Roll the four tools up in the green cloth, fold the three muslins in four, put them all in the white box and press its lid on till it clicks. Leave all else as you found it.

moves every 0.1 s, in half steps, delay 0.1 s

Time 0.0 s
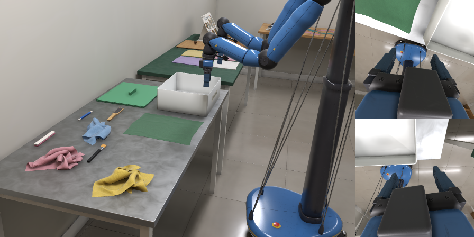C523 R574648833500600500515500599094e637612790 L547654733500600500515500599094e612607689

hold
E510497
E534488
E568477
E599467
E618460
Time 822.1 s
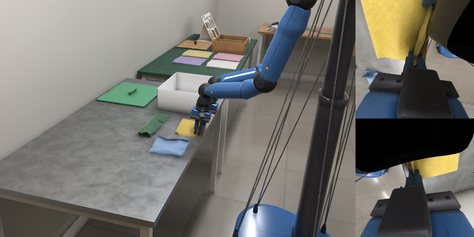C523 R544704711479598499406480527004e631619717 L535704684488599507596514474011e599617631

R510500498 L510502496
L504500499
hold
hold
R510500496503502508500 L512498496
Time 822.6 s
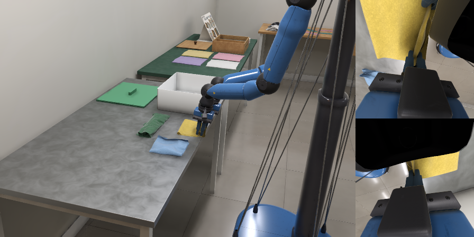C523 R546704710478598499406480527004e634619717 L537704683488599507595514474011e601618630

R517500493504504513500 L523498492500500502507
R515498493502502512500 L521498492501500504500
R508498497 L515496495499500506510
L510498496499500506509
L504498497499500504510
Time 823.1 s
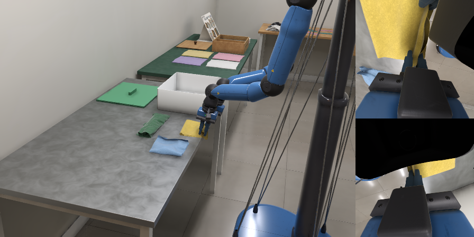C523 R549703709471596501408472528004e640620717 L542704682485599507595517474021e605619627

L504500497499500504500
L508500497501500504522
L512500496503500506500
R502498500 L513498496503500506522
L515500493501500506500
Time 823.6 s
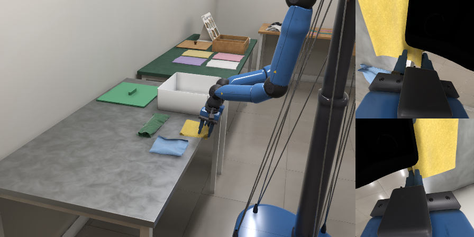C523 R548704709472596501408473529004e640620717 L543704681480598507594521474043e609620624

L512500496501500508506
L508502497502500510500
R500500500500500502500 L502500500504500512500
R500500500501500506500 L498502500504500513500
R500498500502500510500 L498502500505500515500
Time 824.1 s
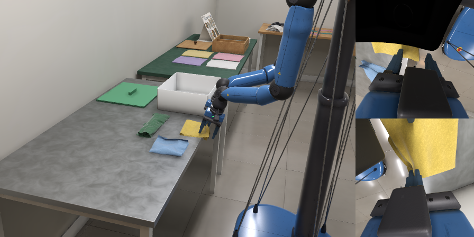C523 R549703709471596501408472528004e640620717 L546704680472596509592529474060e613620620

R500498500502502514500 L498500500505500519500
R500498500502502514500 L496500501508500521500
R502498500502500512500 L496500501508500523500
R500498498502500510500 L496502499506498523500
R500500500 L494502501506498523500
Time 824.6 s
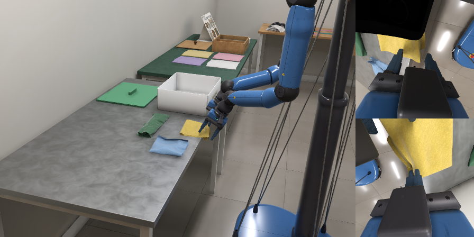C523 R549703709461592503412462529004e646620718 L545704680455588514585547477060e618620615

L492502501506500523500
L494502501508500523500
L494502501508500525500
R500500500500500502500 L492502503506500525500
L492502503506500521500
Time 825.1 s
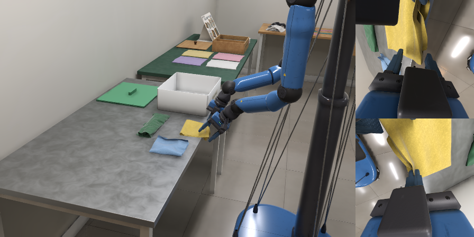C523 R549703709459591503413460529004e646620718 L543705681436574519572567481060e619620612

L494500503505500515500
L496500503504500512500
hold
L500500500
hold
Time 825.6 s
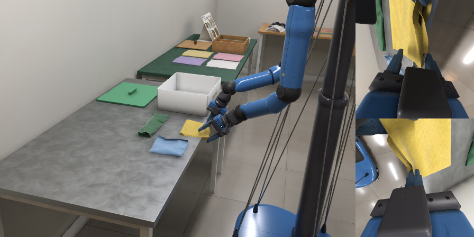C523 R549703709458591503413459528004e647620718 L542705681427564522562577483060e619620613

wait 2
L500500500500500500508
L498504500501500504500
L498506502504500510500
L498508502504500512500
L498508502504498510508
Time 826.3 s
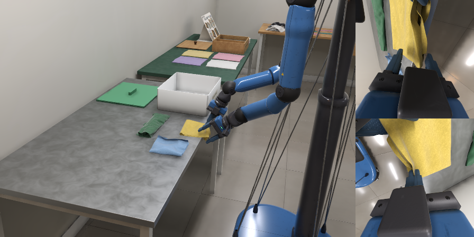C523 R549703709458591503413459528004e647620718 L541706681424561523559580485068e618620614

L494504503504500510500
L490500504501500508500
L490500504501500506500
L491498506503500506500
L490496504501500504492
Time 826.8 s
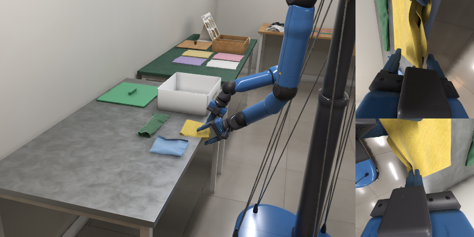C523 R549703709458591503413459528004e647620718 L539707682419554524552584487070e616620618

L494494501
L498492500500500500486
L502490500
L504490497
L504488499500500500494
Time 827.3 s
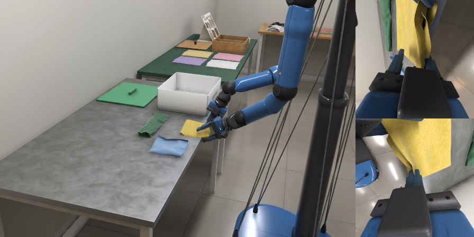C523 R549703709458591503413459528004e647620718 L539705683419553524551585487056e616620618

L504488499
L502490500500500500493
L502492500
L502492500500500500493
L502492498
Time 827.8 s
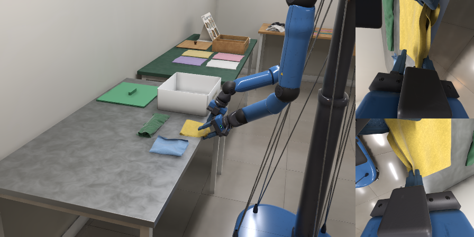C523 R549703709458591503413459528004e647620718 L539703683419553524552585487037e617620615

L502492500500500500493
hold
L502498500
L500498500500500500492
L500498500
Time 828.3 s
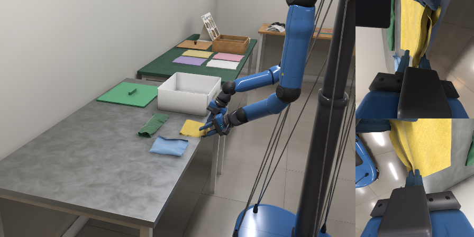C523 R549703709458591503413459528004e647620718 L540701682419553524552585487023e618620614

L502498498500500500494
L504500497
L504504499500500500494
L504506499
L504506499500500500493
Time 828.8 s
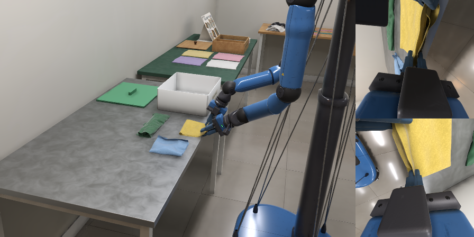C523 R549703709458591503413459528004e647620718 L540702682419553524552585487013e618620613

L504504499
L502504500
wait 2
L500498500500500500495
L500500500500500500495
hold
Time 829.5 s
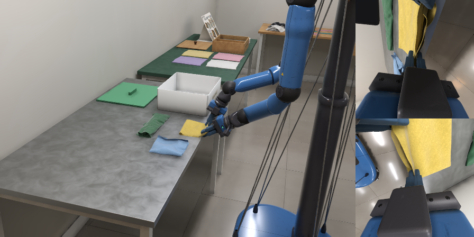C523 R549703709458591503413459528004e647620718 L541703682419553524552585487010e618620614

L502500500
hold
hold
R496490501500500502500 L496492501499500496500
R492482503503500504500 L492484501499500492500
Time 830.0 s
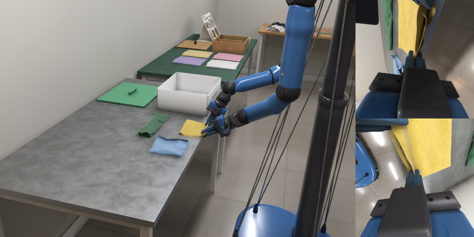C523 R549703709458591503413459528004e647620718 L541703682419553524552585487010e618620614

R488476504503502506500 L490476502498500486500
R487472504501502508500 L487470504497500484500
R487468504501500506500 L487470504497500484500
R487470504503500504500 L487472504497500484500
R487470504 L485470505497500484500
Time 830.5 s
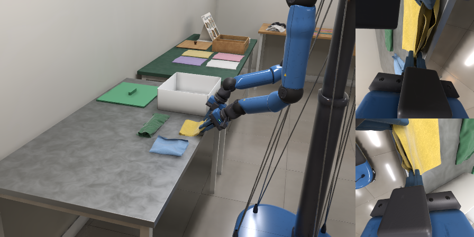C523 R546696710454589505416454528004e648620718 L538696683426564523562577485010e620620611

R485470505500500500500 L483470505497502484500
R483470507 L483470507497502484500
R483468507500500498500 L483468507497502484500
R483468505500502498500 L481468505497502484500
R483470505500502498500 L481468507498502486500
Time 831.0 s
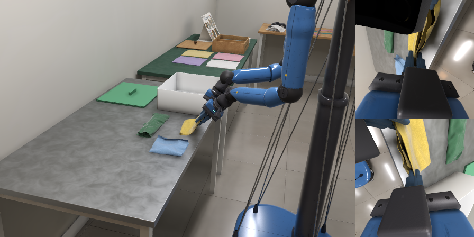C523 R541688711454588505416454528004e646620718 L534688684437575522573566483010e619620613

R485474505500502498500 L483472507498502486500
R487476504500500498500 L487478504498502488500
R490482504500500498500 L488482504499502492500
R494490503 L494488501499500496500
R498496500 L498494500
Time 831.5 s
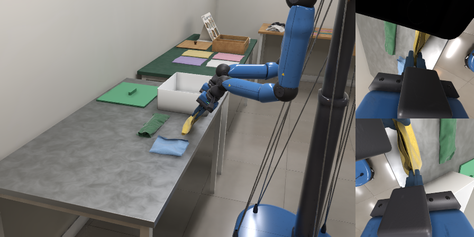C523 R537681713456589505415456529004e643620718 L529681686447582522580557480010e616620617

L500498500500500500500
R500498500
hold
hold
hold
R502484500 L500484500499500494500
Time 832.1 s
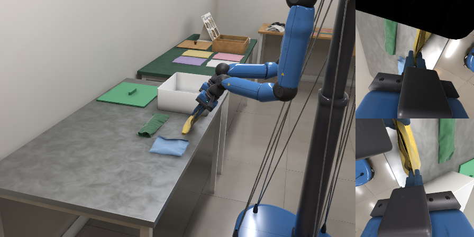C523 R537681713456589505415456529004e642620718 L529681686448582522580556480010e616620617

R502466500500500498500 L502466500498502490500
R504454497 L502452500498502488500
R504444497498502498500 L504444497498502486500
R504438499 L504438499498502486500
R504434499 L504436499496500487500
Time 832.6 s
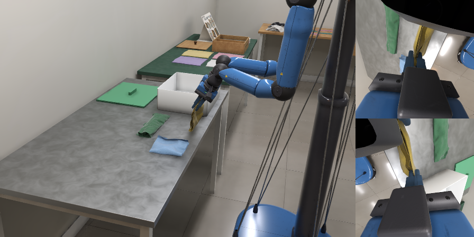C523 R538669712457590505415457530004e643620718 L530669686456587522585548478010e614620618

R506436497500500498500 L502436500496500490500
R504438497 L502436500499500492500
R506434499499500496500 L504434497499500494500
R506430497 L506430497497500496500
R508430497499500496500 L508430497
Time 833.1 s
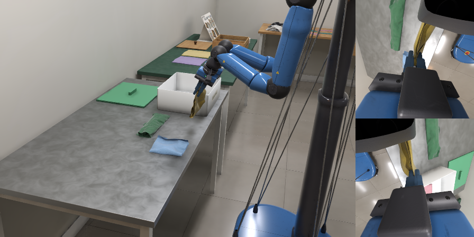C523 R539650712458591504414459531004e640620717 L531651685463591520588541477010e610620622

R508436499 L508436499499500496500
R506452499500500498500 L506452499
R504468499500500498500 L504468499
R500482500 L502484500
hold
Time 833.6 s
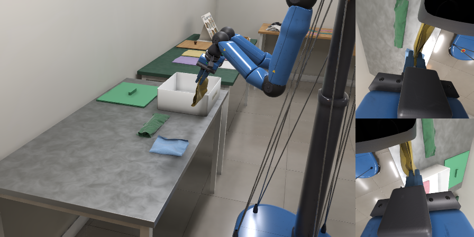C523 R541637711460592504413461531004e635619717 L532637685465592519589539477010e606619625

hold
hold
hold
hold
R502500500
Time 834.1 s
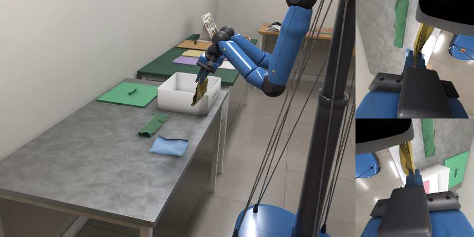C523 R541637711460592504413461531004e635619717 L532637685465592519589539477010e606619626

hold
hold
hold
hold
B501498500
B504492500
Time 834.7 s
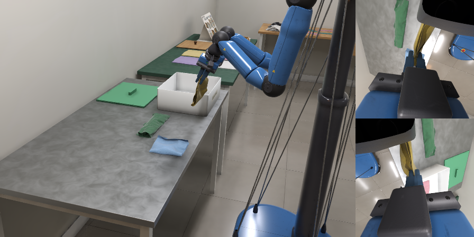C523 R541637711460592504413461531004e635619717 L532637685465592519589539477010e606619626

B508483500
B512474499
L500500510 B516467499
B519461499
B522455499
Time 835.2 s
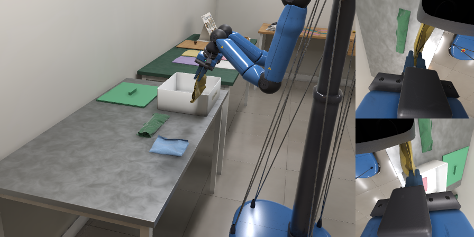C523 R539637725460592504413461531004e633619729 L530637699465592520589539477010e604619638

B524449499
B526445499
B528442499
B529440499
B529439499
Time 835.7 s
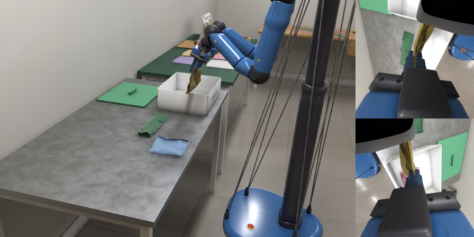C523 R534637759460592504413461531004e629619760 L526637732465592520589539476010e599619669

R500500502 B529440499
B529441499
B527444499
B525447499
B523452499
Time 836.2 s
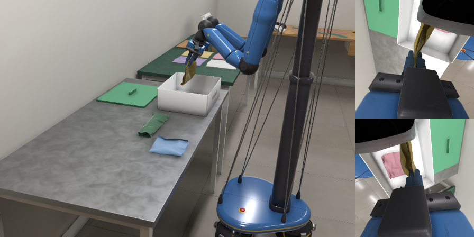C523 R529637796460592504413461532004e624619797 L521637769465592519589539476010e594619706

B520458499
B517465499
B514472499
B510479499
B506487500
